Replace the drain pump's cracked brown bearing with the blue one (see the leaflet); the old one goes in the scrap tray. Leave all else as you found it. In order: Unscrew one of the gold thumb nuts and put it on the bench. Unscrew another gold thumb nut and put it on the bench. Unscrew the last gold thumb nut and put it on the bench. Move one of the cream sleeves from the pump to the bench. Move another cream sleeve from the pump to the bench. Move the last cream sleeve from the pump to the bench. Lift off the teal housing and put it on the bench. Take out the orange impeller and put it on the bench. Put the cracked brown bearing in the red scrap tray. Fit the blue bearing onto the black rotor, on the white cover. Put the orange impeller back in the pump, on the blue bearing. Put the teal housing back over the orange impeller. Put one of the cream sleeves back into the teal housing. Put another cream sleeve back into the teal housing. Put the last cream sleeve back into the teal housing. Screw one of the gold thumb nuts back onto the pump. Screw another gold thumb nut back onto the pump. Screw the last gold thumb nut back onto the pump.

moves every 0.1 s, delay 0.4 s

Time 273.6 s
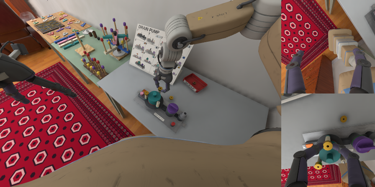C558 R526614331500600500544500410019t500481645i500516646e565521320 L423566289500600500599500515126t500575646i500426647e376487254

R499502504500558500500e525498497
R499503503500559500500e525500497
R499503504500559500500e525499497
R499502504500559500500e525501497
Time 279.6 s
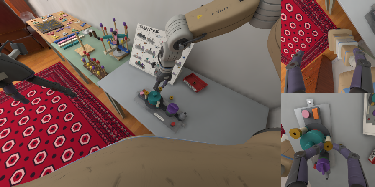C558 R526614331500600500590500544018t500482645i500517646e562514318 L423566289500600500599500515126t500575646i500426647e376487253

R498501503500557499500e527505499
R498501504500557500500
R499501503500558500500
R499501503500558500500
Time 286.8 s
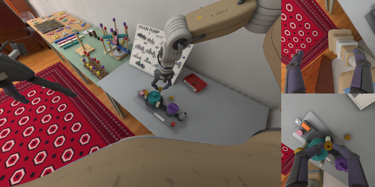C558 R526614331500600500598500482018t500483646i500518646e564518319 L423566289500600500599500515126t500575646i500426647e376487253

R498501503500558500500
R498501503499558500500
R498501503499558500500e526499497
R498501503500558500500
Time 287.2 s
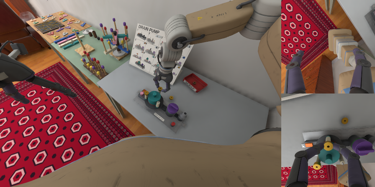C558 R526614331500600501550501413018t500483646i500518646e565521320 L423566289500600500599500515126t500575646i500426647e376487253

R498501502500558500500e526499497
R498501503500558500500e526497497
R498501503500558500500
R498501503500559500500e527500497
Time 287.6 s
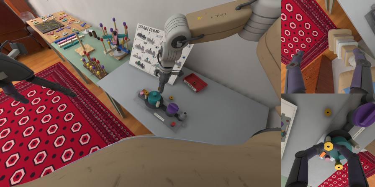C558 R526614331500600500467500405018t500483646i500518646e565522320 L423566289500600500599500515126t500575646i500426647e376487253

R498501503500558500500e526496496
R498501503500557500500
R498501503500558500500e527499497
R498501503500558501500e526499497
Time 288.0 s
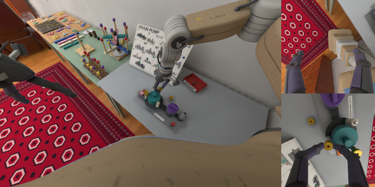C558 R526614331500600500407500464018t500483646i500518646e566522320 L423566289500600500599500515126t500575646i500426647e376487254

R498501503500559500500
R498501504500558500500
R498501504500553500500e528506498
R498501504500534500500e527501497
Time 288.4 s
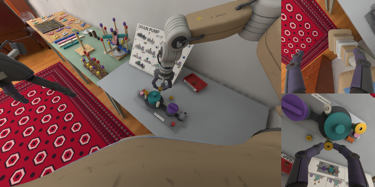C558 R526614331500600500412500547018t500483646i500518646e566522320 L423566289500600500599500515126t500575646i500426647e376487254

hold
R498501504500502500500
hold
R499501504500499500500t500513495i500483493
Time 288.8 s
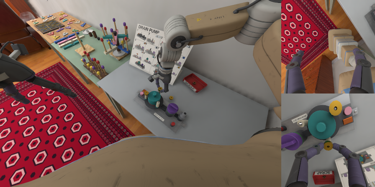C558 R526614331500600500464500593018t500483646i500517646e566525321 L423566289500600500599500515126t500575646i500426647e376487254

R499501503500497500500t500504498i500494498
R498501503500492500500t500499500i500501500
R498500504500473499500t500497500i500503500
R499499503500453499500t500496500i500505500
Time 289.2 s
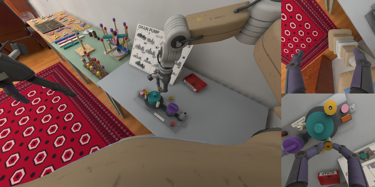C558 R526614331500600500466500594018t500483646i500517646e566524321 L423566289500600500599500515126t500575646i500426647e376487254

R499500503500444499500t500495499i500506500e524489495
R499501503500441500500i500504500
R499501502500442499500t500498500
R499501503500441499500
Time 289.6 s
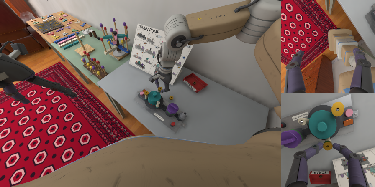C558 R526614331500600500434500575025t500478646i500520646e566523321 L423566289500600500599500515126t500575646i500426647e376487254

R498501503500442499500e522492496
R498501503500441499500
R498502502500441499500e521489495
R499502503499441499500
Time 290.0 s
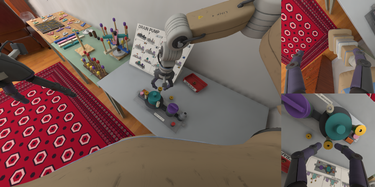C558 R526613331500600501400500498032t500475646i500524646e565519320 L423566289500600500599500515126t500575646i500426647e376487253

R499501503499441499500
R499501503500442500500e521489495
R499501503500441500500
R499501503500442499500e524496497
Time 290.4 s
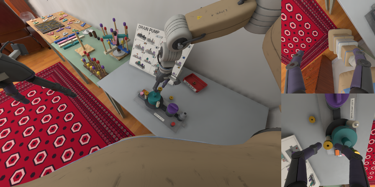C558 R526613331500600500438500422032t500475646i500524646e563516319 L423566289500600500599500515126t500575646i500426647e376487254

R498501503500441499500
R499502503500441500500e526499498
R499501503500441500500
R499501503500442499500e525498498
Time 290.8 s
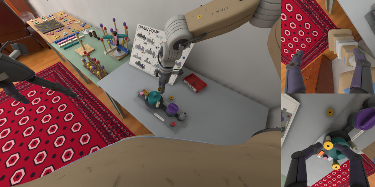C558 R526613331500600500519500402032t500475646i500524646e562513318 L423566289500600500599500515126t500575646i500426647e376487254

R499501503500441499500e526502499
R499502503500441500500
R499502503500442500500e525499498
R498501503501441499500
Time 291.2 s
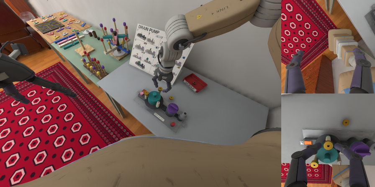C558 R526613331500600500587500451032t500475646i500524646e562513318 L423566289500600500599500515126t500575646i500426647e376487254

R498501503501440499500e524499498
R499501503500441499500
R499503503499442500500
R499504503500445500500
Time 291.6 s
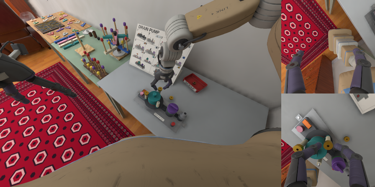C558 R526614331500600500594500535032t500475646i500524646e562513318 L423566289500600500599500515126t500575646i500426647e376487254

R499504503500467499500
R499502503500487499500
hold
hold
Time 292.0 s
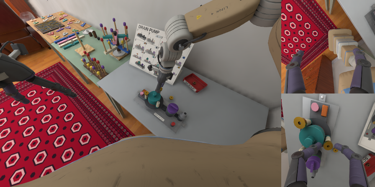C558 R526614331499600500535500594032t500475646i500524646e561512318 L423566289500600500599500515126t500575646i500426647e376487254

R499501503500502500500t500505500i500496500
R499501503499503500500
R499501503499503500500t500505500
R498501503500503500500t500504500i500496500
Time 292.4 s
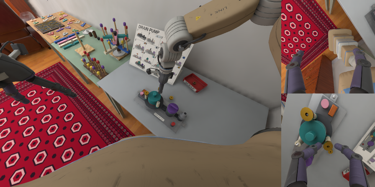C558 R526614331500600500524500597032t500475646i500524646e561512318 L423566289500600500599500515126t500575646i500426647e376487254

R498501503500505499500i500496500
R499501503500510499500t500501500i500499500
R499502503500528500500t500506497i500492497
R499502503500547500500t500512495i500483493
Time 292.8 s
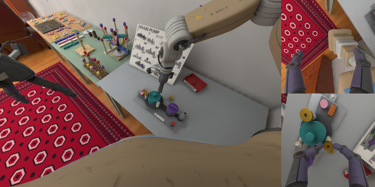C558 R526614331499600500528500596023t500480646i500520646e561512318 L423566289500600500599500515126t500575646i500426647e376487254

R499502503500556500500t500516493i500477490
R499501504500558499500i500478491
R499501503500557499500t500516494
R499501503500557500500
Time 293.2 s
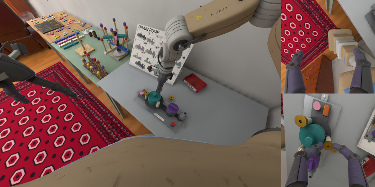C558 R526614331500600500563500578019t500482645i500519646e562514318 L423566289500600500599500515126t500575646i500426647e376487254

R499501503500558500500
R499501503500558500500t500515494e528504498
R499501503500557500500
R499501503500558500500
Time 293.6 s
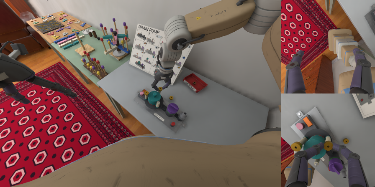C558 R526614331500600500600500503018t500483645i500518646e564518319 L423566289500600500599500515126t500575646i500426647e376487254

R499501503499559500500
R498501503499559500500
R498501503500558499500e524498497
R498501503500558499500
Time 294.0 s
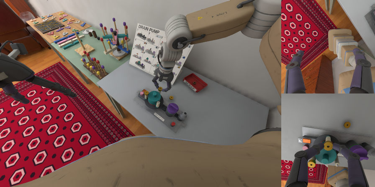C558 R526614331500600500568501426018t500483646i500518646e566521320 L423566289500600500599500515126t500575646i500426647e376487253

R498501502500558500500e526500497
R498502503500558500500e526497497
R498502503499558500500
R498501503499558500500e527501497
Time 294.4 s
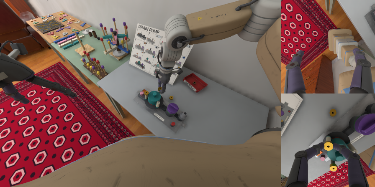C558 R526614331500600500488500401018t500483646i500518646e566522320 L423566289500600500599500515126t500575646i500426647e376487253

R498501503500557500500e526496496
R498501503500558500500
R498501503500558500500e526500497
R498502503500557500500e525498497
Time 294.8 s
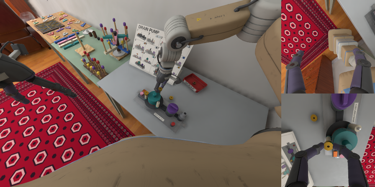C558 R526614331500600500417500445018t500483645i500518646e566523321 L423566289500600500599500515126t500575646i500426647e376487254

R498502503500557500500
R498501504500559500500e527500497
R498501504500557500500e526496496
R498502504500553500500e527500497
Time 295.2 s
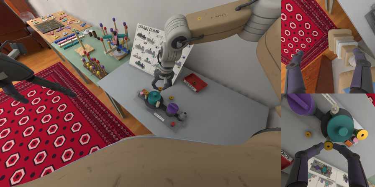C558 R526614331500600500404500526018t500483646i500518646e565522321 L423566289500600500599500515126t500575646i500426647e376487254

R498502504500534500500
hold
R499501504500502500500
hold
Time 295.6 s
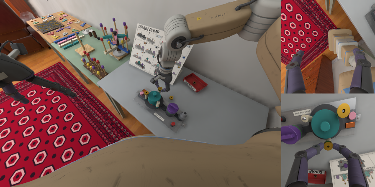C558 R526614331500600500456500590018t500483646i500518646e566522321 L423566289500600500599500515126t500575646i500426647e376487254

Rt500512496i500484494
R499502504500498500500t500504498i500494498
R499501504500492500500t500499500i500501500
R499500503500474499500t500497500i500503500
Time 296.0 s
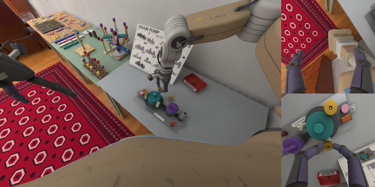C558 R526614331500600500467500594018t500483646i500517646e566523321 L423566289500600500599500515126t500575646i500426647e376487254

R499499503500455499500t500496500i500505500
R498500503500445500500e523490495
R498501503500444500500i500502500
R499501502500444499500t500499500
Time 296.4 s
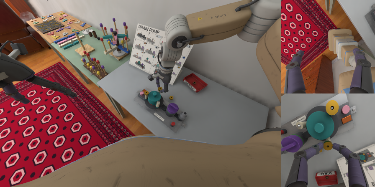C558 R526614331500600500451500587022t500480646i500519646e566522320 L423566289500600500599500515126t500575646i500426647e376487254

R499501502500445499500t500499500i500501501
R498501503500445500500t500499500e522490495
R498501503500444500500t500499500
R499501503500444499500i500501500
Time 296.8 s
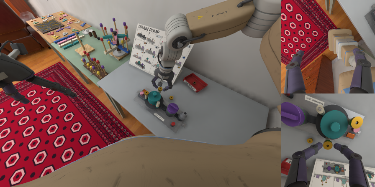C558 R526613331500600500403500523029t500477646i500522646e565519320 L423566289500600500599500515126t500575646i500426647e376487253

R499502503500444499500
R499501503500444500500e520489495
R499501503500444500500e522492496
R499501503500444499500
